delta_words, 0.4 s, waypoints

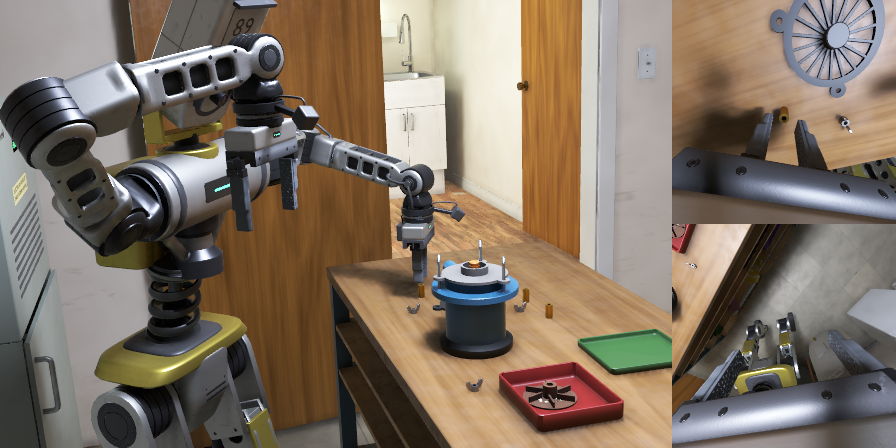R -111 274 1143, 0 100 0, -45 0 -89, 110. L 147 585 1770, 0 100 0, -30 0 -95, 30. Base. Camera 1497, -2 25 97, 100 6 0

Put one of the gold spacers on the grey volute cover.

R right 0 L right 1 down 27 near 1 tipaway 0 B500500500
